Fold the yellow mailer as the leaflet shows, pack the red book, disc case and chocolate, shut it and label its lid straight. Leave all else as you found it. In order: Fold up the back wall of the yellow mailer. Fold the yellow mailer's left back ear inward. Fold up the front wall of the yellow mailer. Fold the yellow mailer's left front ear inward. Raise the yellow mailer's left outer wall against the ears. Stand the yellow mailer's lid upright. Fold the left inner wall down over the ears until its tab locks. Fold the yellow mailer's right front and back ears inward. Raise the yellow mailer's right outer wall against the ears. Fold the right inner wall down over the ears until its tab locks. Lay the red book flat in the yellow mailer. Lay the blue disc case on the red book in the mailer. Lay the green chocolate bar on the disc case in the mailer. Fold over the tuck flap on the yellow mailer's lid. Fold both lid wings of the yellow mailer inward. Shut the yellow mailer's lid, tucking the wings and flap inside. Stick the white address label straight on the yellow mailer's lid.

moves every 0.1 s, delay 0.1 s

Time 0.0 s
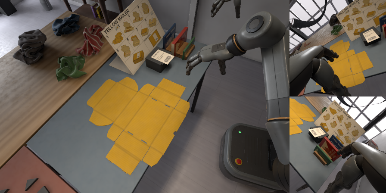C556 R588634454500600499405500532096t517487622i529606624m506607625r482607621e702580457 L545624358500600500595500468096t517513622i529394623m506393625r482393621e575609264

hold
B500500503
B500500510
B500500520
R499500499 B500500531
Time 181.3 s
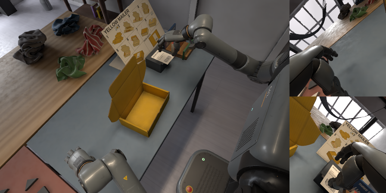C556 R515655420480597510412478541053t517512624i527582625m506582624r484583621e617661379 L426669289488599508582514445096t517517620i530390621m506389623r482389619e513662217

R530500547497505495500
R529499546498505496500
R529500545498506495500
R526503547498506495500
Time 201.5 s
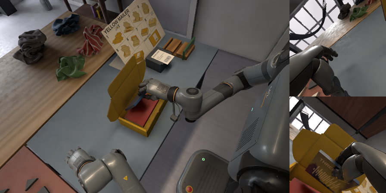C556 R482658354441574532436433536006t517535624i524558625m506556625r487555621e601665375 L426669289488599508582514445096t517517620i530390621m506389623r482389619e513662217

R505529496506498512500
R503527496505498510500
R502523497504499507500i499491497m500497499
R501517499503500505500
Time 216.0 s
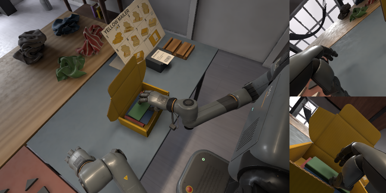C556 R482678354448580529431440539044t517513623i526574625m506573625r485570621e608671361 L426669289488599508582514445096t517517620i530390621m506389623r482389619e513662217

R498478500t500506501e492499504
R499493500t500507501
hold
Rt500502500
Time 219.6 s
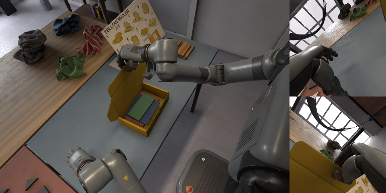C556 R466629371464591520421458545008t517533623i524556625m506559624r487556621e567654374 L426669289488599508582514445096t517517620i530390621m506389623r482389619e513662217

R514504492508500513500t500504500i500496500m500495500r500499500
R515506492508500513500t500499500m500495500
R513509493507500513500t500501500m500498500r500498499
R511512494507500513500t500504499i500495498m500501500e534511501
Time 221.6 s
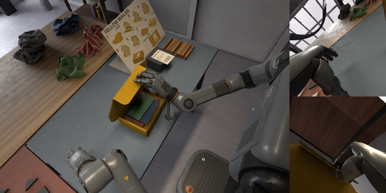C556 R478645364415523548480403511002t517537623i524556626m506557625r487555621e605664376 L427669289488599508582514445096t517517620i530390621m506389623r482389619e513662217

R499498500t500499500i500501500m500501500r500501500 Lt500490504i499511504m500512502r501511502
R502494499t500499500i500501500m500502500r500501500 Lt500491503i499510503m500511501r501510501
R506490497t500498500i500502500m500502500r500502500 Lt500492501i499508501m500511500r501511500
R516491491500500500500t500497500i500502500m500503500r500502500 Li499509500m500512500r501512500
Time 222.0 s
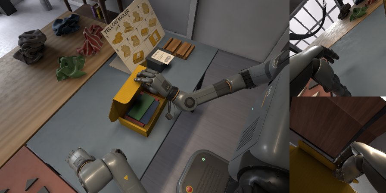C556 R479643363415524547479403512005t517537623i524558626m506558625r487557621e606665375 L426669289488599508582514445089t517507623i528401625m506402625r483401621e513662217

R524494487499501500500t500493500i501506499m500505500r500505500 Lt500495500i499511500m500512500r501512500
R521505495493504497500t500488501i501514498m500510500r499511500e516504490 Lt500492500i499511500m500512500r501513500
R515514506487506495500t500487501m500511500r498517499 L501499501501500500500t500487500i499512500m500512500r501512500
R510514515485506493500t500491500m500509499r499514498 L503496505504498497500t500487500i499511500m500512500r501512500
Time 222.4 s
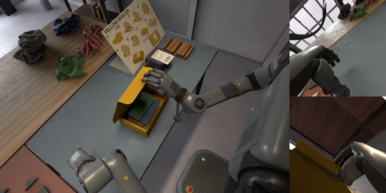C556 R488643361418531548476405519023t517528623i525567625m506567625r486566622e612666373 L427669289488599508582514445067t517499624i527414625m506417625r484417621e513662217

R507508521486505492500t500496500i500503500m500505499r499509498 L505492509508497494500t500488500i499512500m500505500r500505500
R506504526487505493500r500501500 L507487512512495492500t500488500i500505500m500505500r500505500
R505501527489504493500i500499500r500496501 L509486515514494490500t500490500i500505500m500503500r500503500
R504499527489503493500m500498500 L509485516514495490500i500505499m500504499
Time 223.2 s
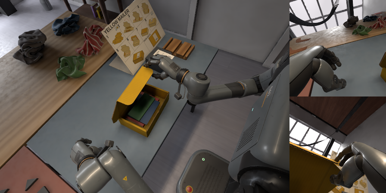C556 R493647381434564539460426555035t517521624i526573625m506572624r485573621e616668367 L434658301508590544592510462035t517480624i526429625m506428625r485427621e515666227

R503497527490503493500i500499500e491498508 L510486516514495490500i500498500m500499500
R503497526490504493500e489497509 L510486515514495490500
R503498526490503493500i500501500 L510487514514494490500
R503498526488501494500 L510487515514494490500
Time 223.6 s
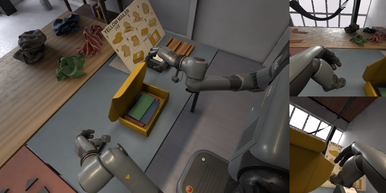C556 R494647393444577530456441567033t517521624i526571625m506572624r485572621e613667371 L438651309517576563596503471033t517478623i526428625m506428624r485427621e518669234

R502498524487500495500 L509489515512496492500
R499498517486496497500 L506494511507498495500
R496500510485492500500 L503498508503499498500
R495501506484491502500 L502500506
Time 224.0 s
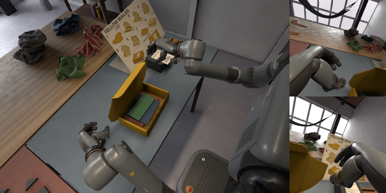C556 R494647402448585511449459576034t517522624i526572625m506572624r485572621e609665375 L442647315520564574597497477034t517479624i526428625m506428624r485427621e521671240

R496501507484491502500 L502500506
R496501508485491502500 L502500506e497500498
R495502507484491502500 L501500507e496499495
R494502506484491502500 L501500506
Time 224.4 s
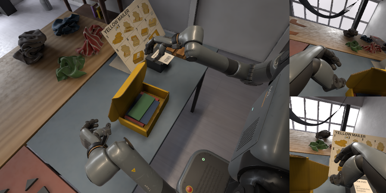C556 R492647404446583483439476576034t517522624i526572625m506572624r485572621e608663378 L443647318520563575597497477034t517479624i526428625m506428624r485427621e521671241

R494501506484491502500 L502500506
R495502507484491502500 L502500506
R495502508484491502500 L502500506
R495503507484491502500 L502500507
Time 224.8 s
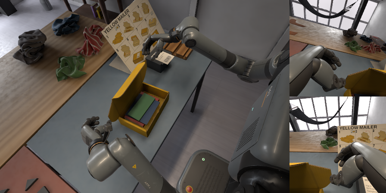C556 R490648405448575459431491571034t517522624i526572625m506572624r485572621e606661381 L443647320520563575597497477034t517479624i526428625m506428624r485427621e520671241

R495502506485491502500 L501500506
R496501504491494501500 L501500503
hold
hold
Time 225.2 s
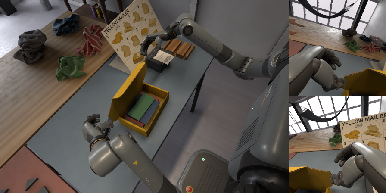C556 R488648407453563438422503563034t517522624i526572625m506572624r485572621e602658384 L444647323520563575597497477034t517479624i526428625m506428624r485427621e520671242

L500500499
hold
hold
R495511488501500503500t500505500i500495500m500495500r500495500 L505511511501501503500t500495500i500504500m500505500r500505500e508502495
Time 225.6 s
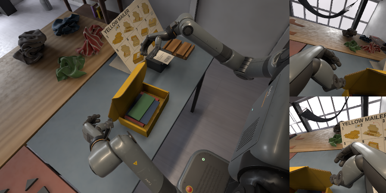C556 R488648407453563439422503563034t517522624i526572625m506572624r485572621e602658384 L444647323520563575597497477034t517479624i526428625m506428624r485427621e520671242

R491520477503501505500 L511520520503502505500e512503487
R491518479t500505500i500495500r500495500 L510519519502501504500t500495500i500504500m500505500r500505500e509502490
R492511487t500504500i500495500m500495500r500495500 L505512513t500496500i500505500m500505500r500505500
R495506494500500501500t500504500i500495500r500495500 L502506507t500496500m500505500r500505500
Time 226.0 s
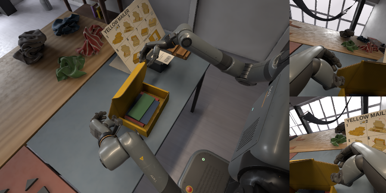C556 R485654400449563441423498564024t517527624i525567625m506567624r486567621e603663378 L447654330518563576597503475024t517474624i525432625m506433625r486433621e524672239

R498503499t500504500i500495500m500495500r500495500 Li500505500m500505500r500505500
Rt500504500i500495500m500495500r500495500 L501500501t500496500i500505500m500505500r500505500
Rt500504500i500495500m500495500r500495500 Lt500496500i500505500m500505500r500505500
Rt500504500i499495500m500495500r500495500 Lt500496500i500505500m500505500r500505500
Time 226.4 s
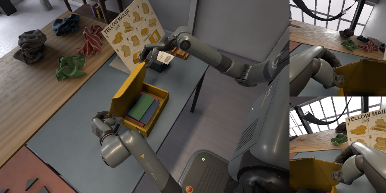C556 R484656399449562441423497564013t517531624i525561625m506561624r486561621e603663377 L447655331518563576597503475014t517469624i525438625m506439625r486439621e524672240

R501500499500501500500t500505500i499494500m500495500r500495500 L501500500500499500500t500496500i500505500m500505500r500505500
R506501495500507500500t500505500i499494500m500495500r500495500 L507500499500493500500t500495500i500505500m500505500r500505500e509502496
R511501489499514500500t500505500i499494500m500495500r500495500 L513500498501487500500t500495500i500505500m500505500r500505500e516503492
R512500485499517500500t500505500m500500499r500499500 L517499498501485500500t500495500i500505500m500504500r500504500e519503493
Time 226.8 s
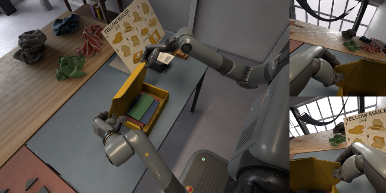C556 R484656398446563443426497567003t517536624i524555625m506556625r487556621e604665375 L448655331514563577598502480005t517465624i524444625m506445625r487444621e526672239

R510500483500517500500t500503499i500498499m500499499r500499499 L517499501501485500500t500498499i500501499m500501499r500501500e518503497
R507500482500517501500t501507497i500496497m500498498r500498499 L516500504501485500500t501494498i500502499m500502499r500502499e515502501
R504501481499518501500t502510496i500494497m500496498 L516501506500485499500t502491497i500504498m500503498r500502499e513502503
R501500480499518500500i500495498e498508470 L516500508500485499500t501491497i500505498e508501507
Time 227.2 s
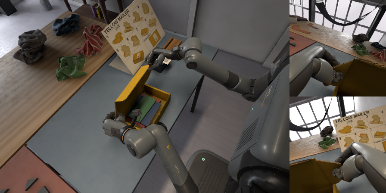C556 R489656392432562462449497586000t516538623i524552624m506555624r487556622e608671361 L455655331494562578600502506000t517462623i524446625m506446625r487446621e534674237

R498500478499517501500m500496499r500496498e498505479 L516500512501485500500t501493497i499506497e504501509
R495501478499517501500i499493497r500497499e495504483 L515500515501485500500t501494498i499507497e500501512
R492501479498517501500t502508498i499492497m500498500e491503487 L513501517501485500500e495500515
R489502481499517501500r500501500e486501492 L511501519501486500500e490499517
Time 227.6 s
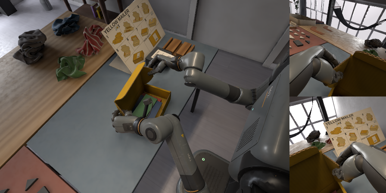C556 R489656385424562482475498597000t518538623i524557626m506553624r487553620e608674351 L459655334474562574595502531000t518461623i524442625m506446624r487448620e536674240

R487502482499515500500e484501496 L509500519501487499500e487499519
R490502487499508500500e488500499 L507500515501493499500e491499514
Rt497509496
R495502493
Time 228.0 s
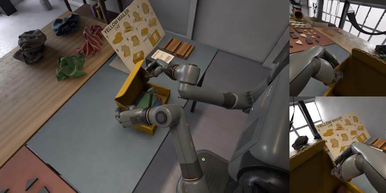C556 R487655382421561498496498600007t520537624i525564627m506556625r487554620e602674348 L461655338461562569588502548001t519460623i525440626m506444625r487448620e533674246

hold
hold
R496502493499497500500e501499504 L500501510501504500500e492499500
R497502492499499500500e501499507 L497501512501506500500e486498498
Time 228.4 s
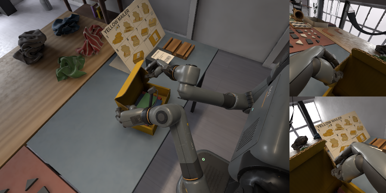C556 R487656382421561499497498600007t519537623i525564627m506556626r487554620e602674348 L461655338461561569588502548002t519460623i525439626m506444625r487448620e532674247

R497501491499499500500t496509497i498481494m500496498e501499507 L496500512500506500500e484497497
R497501490500499500500e501499507 L496500511500506499500e484497498
R498501490500499500500e501499508 L497501511501506499500e488497499
R498501491499499500500e501498508 L497501511501506500500
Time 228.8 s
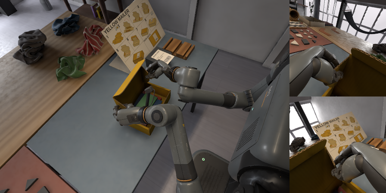C556 R488656381421561502501498600009t519537623i525567628m506557626r487554620e602674350 L459655340464562570590502544002t519460623i525439626m506444625r487448620e527673245

Re501499505
hold
R495502494500496500500
hold
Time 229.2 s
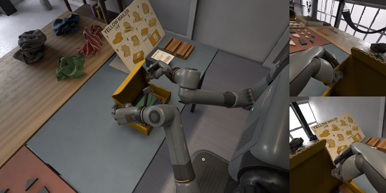C556 R489655380421561504504498600010t519536624i525567628m506557626r487554620e602673352 L458655341466561571591502541001t519460623i525439626m506444625r487448620e525672244

Rt496508497m500496498
R495501495t497506498i499484496m500497499 L503500506500503498500t499496498i499509497m500504498
R498497499496493497500t499502499i499494499m500499499 L506496504499503495500t500498499i500503499m500501499
R501493504493490493500t500499500i500501500m500501500 L510492500497504491500t500501500i500499500m500499500r500499500e490497507
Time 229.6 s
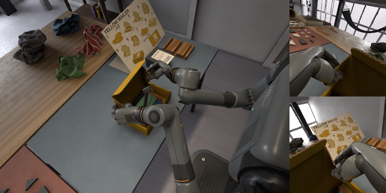C556 R489655380422562503503499600010t519536624i525567628m506557626r487554620e602673352 L458655341468562571591501541002t518460622i525439626m506444625r487448620e525672245

R503491508492490492500i500501500m500502500r500502500 L511490498496504490500r500498500e483495506
R506489511494490492500t500499500i500501500r500503500 L508488494495504491500t500503501i500499500m500499500r500497500e485495507
R509484518498487494500t500498500i500501499m500503500r500504500 L497485486495509495500t500504500i500499499m500498499r500497500e490497501
R511481526502483496500t500494500i501505499m500506500r499507500 L484481480495514499500t500507500i500496499m500494499r499493500e490497492
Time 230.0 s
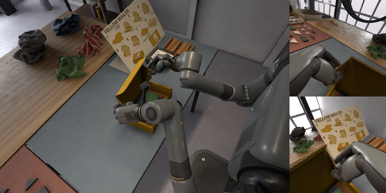C556 R491652384430570486490509599014t518535624i526570628m506559626r487556620e598672356 L462650339480570569593491536006t518461623i525436626m506441626r487446620e520671247

R511480529504482496500t499489500i501505497m500509499r499512501 L478480476495517501500t499513501i501492499m500488499r499490500
R511480529504483497500t499485500i501507498m500514499r499511501 L477480476495518502500t499517501i501488500m500486500r499485500
R510481528504483497500t499482500i501508498m500516499r499513501 L478482478496517502500t499520501i501486500m500484500r499483501
R509483526504483498500t499482500i501511499m500516500r499515501 L480484480497517503500t499519500i501486500m500484500r498481501
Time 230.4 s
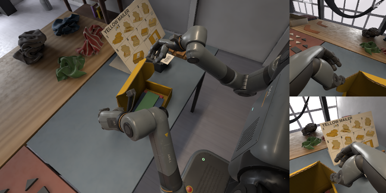C556 R496643396439574472464505593035t517522624i526576625m506571625r486568621e599668367 L453642328497575567599494511032t518476624i526427625m506429625r486433621e514669242

R505491520503483501500t500489500m500511500 L484492488499517503500t499512500r499485500
R499500513503483503500t500495500i500504500r499511500 L488500496502517504500
R495506508503483505500 L490506501503517504500t500502500
R493509506502483506500 L491509503504516504500
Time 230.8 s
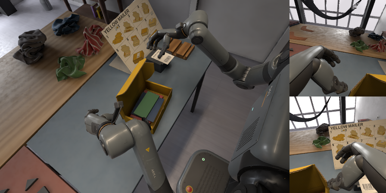C556 R497640404446575461441500581060t517509624i527585625m506585625r484583622e600664375 L447640324510575566599500485059t517491624i527416625m506415625r484416621e510666237

R492510505501483506500 L492510505505516504500
R492511504502484506500 L493511505505517504500
R492510504502484506500 L493511505505517504500
R492510504502484506500 L493511505505516504500
